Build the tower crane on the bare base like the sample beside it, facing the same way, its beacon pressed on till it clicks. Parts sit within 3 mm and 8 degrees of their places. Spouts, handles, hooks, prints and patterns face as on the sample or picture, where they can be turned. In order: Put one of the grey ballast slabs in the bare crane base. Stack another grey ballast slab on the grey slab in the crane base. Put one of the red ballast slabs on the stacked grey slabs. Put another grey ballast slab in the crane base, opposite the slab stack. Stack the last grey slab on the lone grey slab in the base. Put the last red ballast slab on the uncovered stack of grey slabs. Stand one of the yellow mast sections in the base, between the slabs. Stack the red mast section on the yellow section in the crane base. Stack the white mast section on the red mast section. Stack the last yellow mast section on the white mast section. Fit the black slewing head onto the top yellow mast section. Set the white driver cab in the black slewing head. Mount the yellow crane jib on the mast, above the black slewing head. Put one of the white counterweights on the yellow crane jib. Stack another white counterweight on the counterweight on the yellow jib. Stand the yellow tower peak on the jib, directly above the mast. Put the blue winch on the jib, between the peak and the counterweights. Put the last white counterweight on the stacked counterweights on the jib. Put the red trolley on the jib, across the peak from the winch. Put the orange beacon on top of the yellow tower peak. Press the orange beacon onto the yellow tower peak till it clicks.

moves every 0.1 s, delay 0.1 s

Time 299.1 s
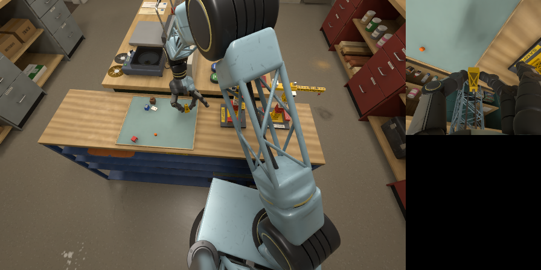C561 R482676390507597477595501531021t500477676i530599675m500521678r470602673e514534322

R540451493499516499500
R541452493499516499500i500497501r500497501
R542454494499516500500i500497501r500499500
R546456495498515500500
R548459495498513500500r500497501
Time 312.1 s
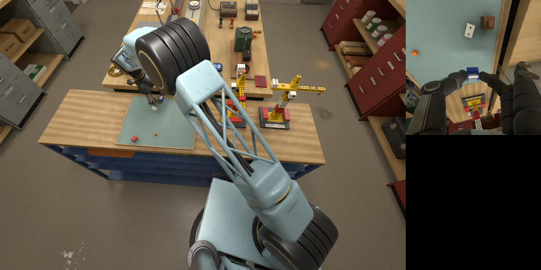C561 R442684411528595514517481597023t500475676i530601674m500521678r470597675e484560326

R555471488
R555472488e536461486
R555472488
R555472487499499499500
R555471487500498499500
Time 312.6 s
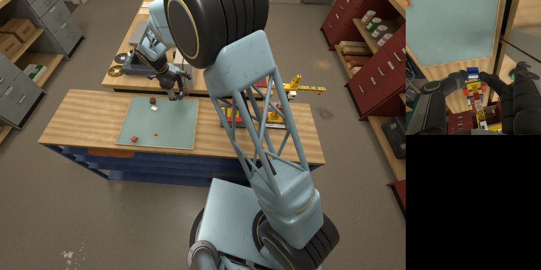C561 R472669404528595514517481597023t500475676i530601674m500521678r470595676e503537317

R554471487
R553469486499499500500
R552468486499498499500
R551466486499498499500
R549464486
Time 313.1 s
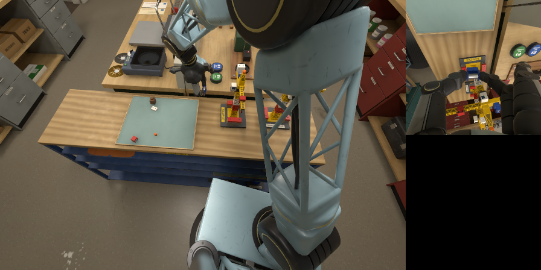C561 R501652396528595515512481597023t500475676i530601674m500521678r470595676e522519303

R549463487500499499500
R549463488500498499500
R550464489
R552468493499499500500
R556475497499498499500
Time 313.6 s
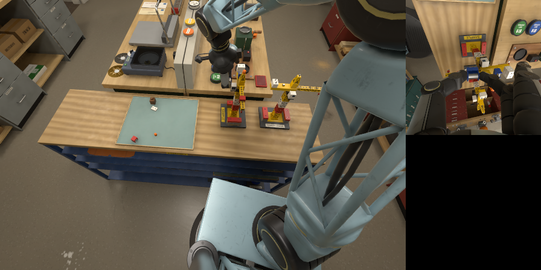C561 R532631390527595516509481598023t500475676i530601674m500521678r470595676e542507282

R559483502
R560493507500499499500
R560501510500498500500
R561507512500498500500
R560511513
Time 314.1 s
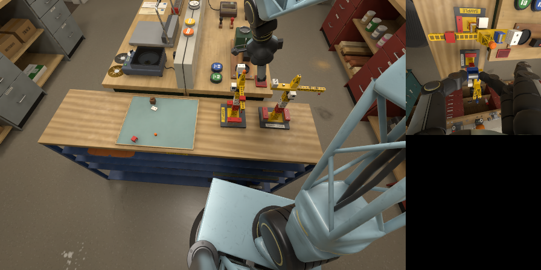C561 R561627393527595517506481598023t500475676i530601674m500521678r470595676e549505279

R558515514500499499500
R554520514
R547523513
R535523510501499500500
R519519506
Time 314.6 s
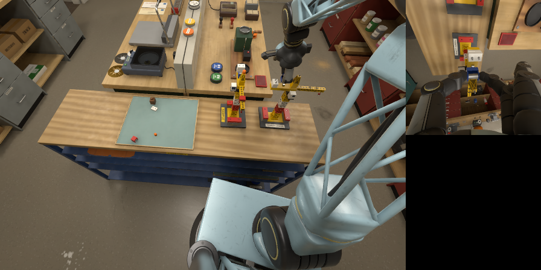C561 R590637400527595517505481598023t500475676i530601674m500521678r470595676e554508290

R507513502
hold
hold
hold
hold
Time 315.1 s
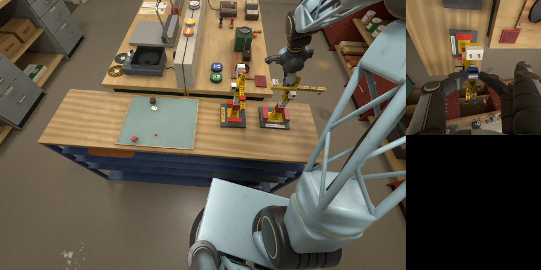C561 R594642401527595518504481598023t500475676i530601674m500521678r470595676e556510295

R499504502498502500500
R499508503496503501500
R499509503496502501500
R500507501
R500506499500499500500
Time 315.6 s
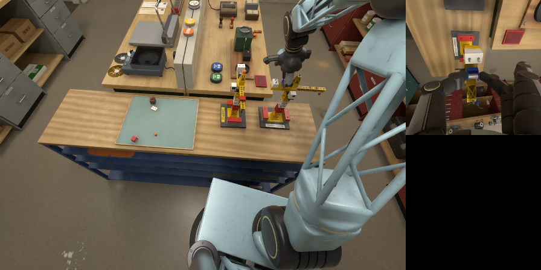C561 R593645402526596513507485599023t500475676i530601674m500521678r470595676e556512300

R500506498500498500500
R500504499500498500500
hold
hold
hold
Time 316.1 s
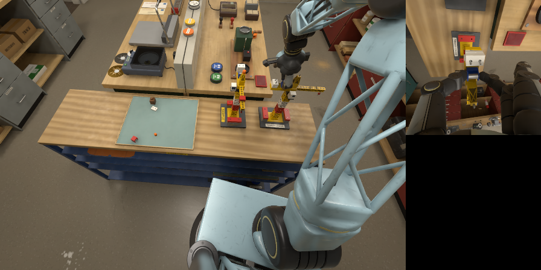C561 R593647401526596513504485599023t500475676i530601674m500521678r470595676e556512300

Rt500509497i500505497m500488496
Rt500503499i500502499m500496499
Rt500499500i500500501m500501500
hold
Rt500499500
Rt500499500m500501500
Rt500497500i500505497m500503500r500505497
Rt500493500i500511493m500507500r500513493
Ri500512492m500507500r500517491
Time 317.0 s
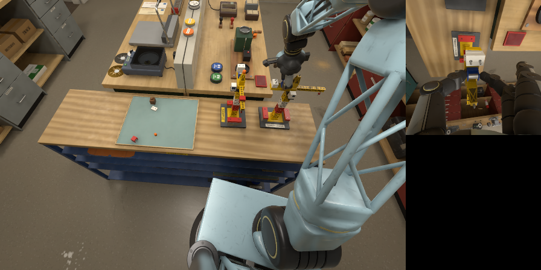C561 R593647401526596513504485599030t500472676i530603673m500525678r470597675e556512300

Ri500516488m500505500r500521487
Rt500498500m500502500r500516489
Ri500508494r500512491
R500499500i500505496
R498494499i500505496r500504497
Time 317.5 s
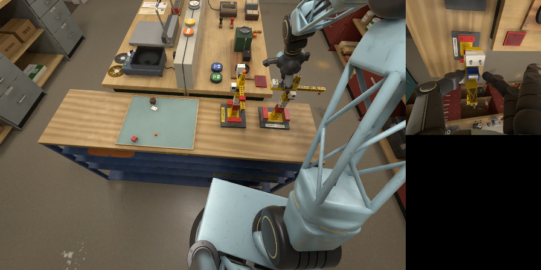C561 R593647401526596513504485599041t500467676i530618663m500531678r470621660e556512300

R496488497i500505495
R490485497
R483484499i500504496
R470480501r500502498
R457476502t500498500i500505496m500502500
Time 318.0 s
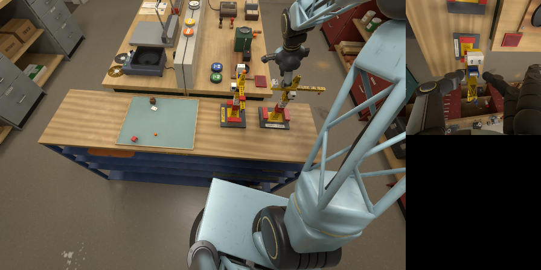C561 R587640401526596513504485599041t500467676i530620661m500531678r470623659e554510294

R448474502i500505496
R443476502i500505496
R440480503i500502498
R439485503
R438494504
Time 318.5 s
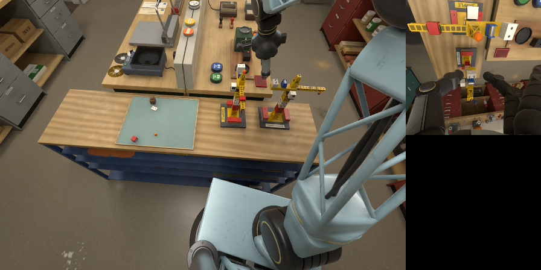C561 R557627402526596514504485599044t500465676i530625657m500533678r470623659e546508290

R439503505
R441514506500499501500
R443524506500497501500
R447532506499493502500
R449537506499489503500
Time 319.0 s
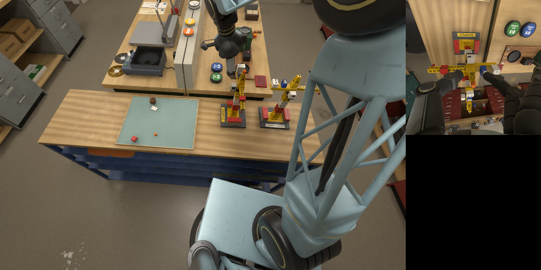C561 R524634405525596514501485599044t500465676i530625657m500533678r470623659e536514299

R452539506498485504500
R452539506498482504500
R452539507498480504500
R452539507497480505500
R452538506496480505500
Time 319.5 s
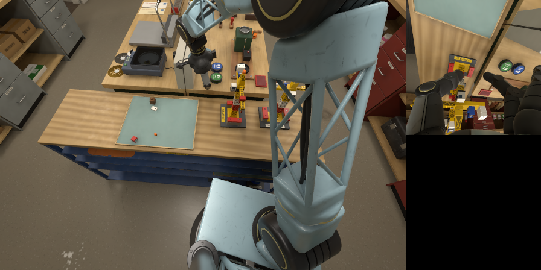C561 R497655408515598515472489595044t500465676i530625657m500533678r470623659e527523313

R451538507497480504500
R450537507497480504500
R450537507496480504500
R451536508496480503500
R450536508496480503500
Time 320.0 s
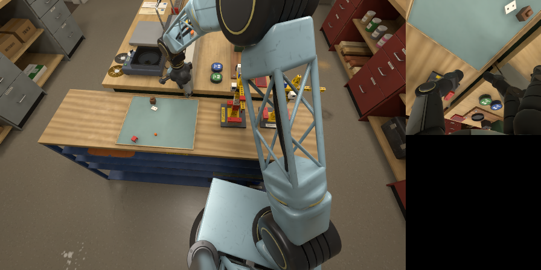C561 R472674411505599511442494581044t500465676i530625657m500533678r470623659e521536326

R449536507496480502500
R449536508496480502500
R449535508496482502500
R449535507497484502500
R453532506498488501500
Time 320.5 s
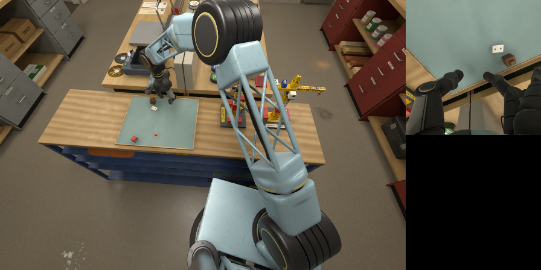C561 R444694415500600503417498556044t500465676i530625657m500533678r470623659e509560342

R459528506499493501500
R470520504500497501500
R483513502
R493505501
hold
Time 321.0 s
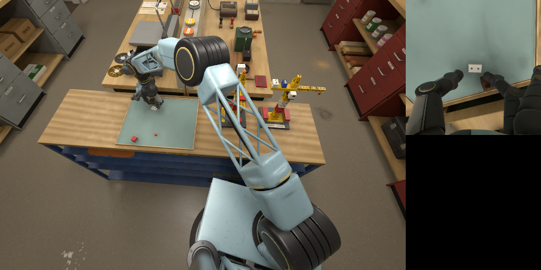C561 R424707417499600500411499545044t500465676i530625657m500533678r470623659e497580348

hold
hold
R500504501500499500500
R500509501
R500514500
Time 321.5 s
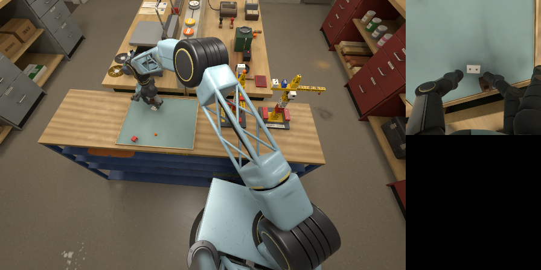C561 R424709417499600500410499544044t500465676i530625657m500533678r470623659e496582348

R500515500501500500500
R500512500
R500508500
R501504500
Rt500502500m500498500r500502498
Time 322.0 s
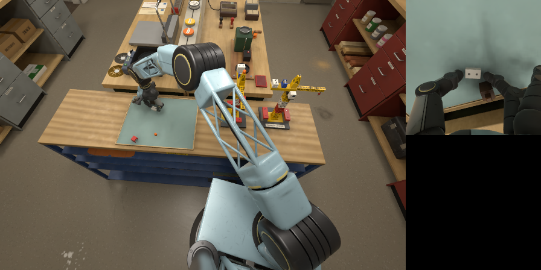C561 R423714418499600501410499544045t500465676i530625657m500533678r470623659e495584349

Rt500505500m500495500
hold
Rt500505500m500495500
Rt500505500m500495500
Rt500505500m500495500
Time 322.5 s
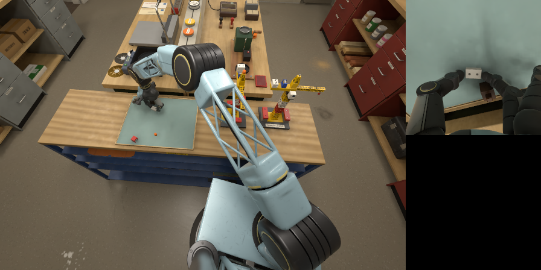C561 R424715418499600501410499544036t500468676i530625657m500527678r470622659e495585349

Rt500505500m500495500
Rt500502499m500498499
Rt500505498i500495504m500494498r500500499
Rt500506498i500493506m500493497r500496503
R500501500i500493506m500493498r500494505
R500497500i500492506r500495504
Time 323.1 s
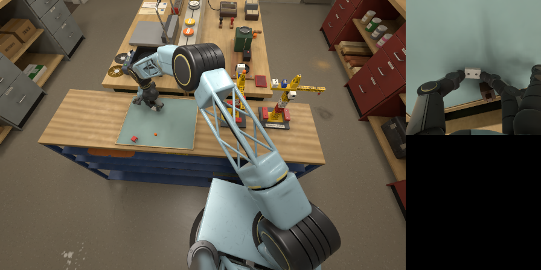C561 R424715418499600501410499544032t500470676i530621660m500525678r470618662e495585349

R500492500i500492506r500497502
R504483499i500492506
R507478499i500492505r500499501
R507481500i500492505
R506489499
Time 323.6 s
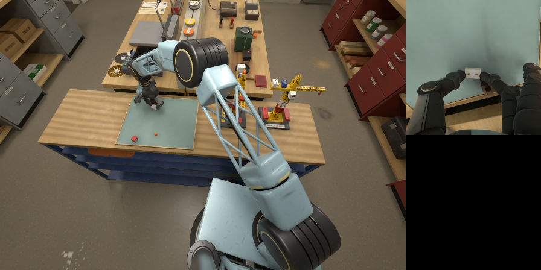C561 R425707418499600502410498544031t500470676i530609669m500525678r470609670e498578347

R504495500i500494503
hold
hold
Ri500498501
R501499499
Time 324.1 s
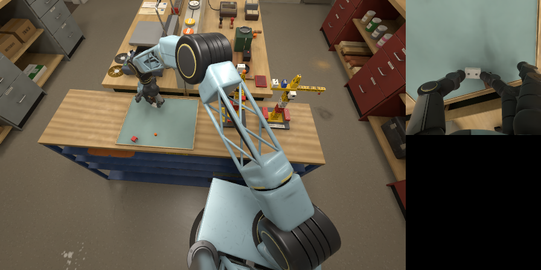C561 R427706417499600501410499544031t500470676i530601673m500525678r470611668e499577347

R505494499
R510488499
R521478499
R531470498
R541465496499502500500
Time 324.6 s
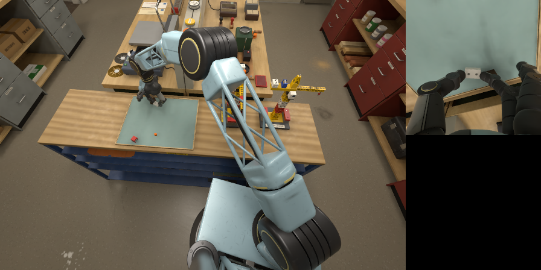C561 R433699417499600502410498544031t500470676i530600673m500525678r470611668e506567345

R547463496499504500500
R550463496499507500500
R551464496499510500500
R551465496499512499500
R551466496499513499500
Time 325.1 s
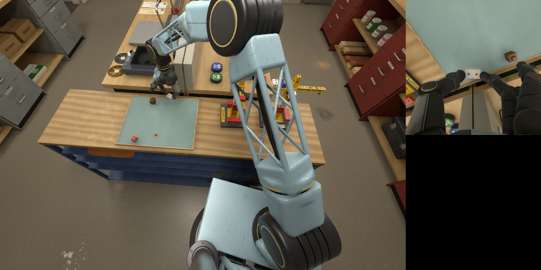C561 R456681415498600502415498553031t500470676i530600673m500525678r470611668e520549339

R551465496499514500500
R552465496499515500500
R551464496499515499500
R549464496499515499500
R548463495499515500500
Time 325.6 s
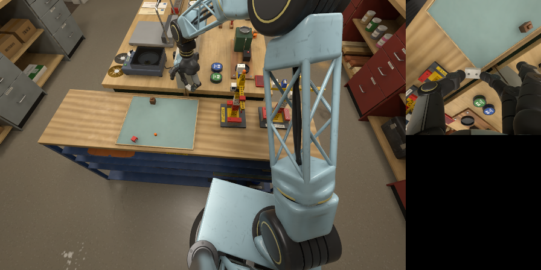C561 R484662413499600502432498573031t500470676i530600673m500525678r470611668e536532327

R549461496500515500500
R548461496500515500500
R547461495499514500500
R548462495499514499500
R549463496499515499500
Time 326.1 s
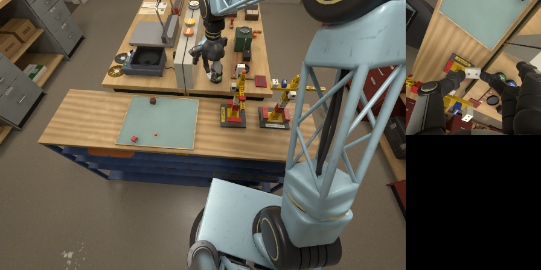C561 R513639410499600502458497591031t500470676i530600673m500525678r470611668e549517309

R550466495499515500500
R553472495500514500500
R557482495500514499500
R559491494499514499500
R560502495499514500500
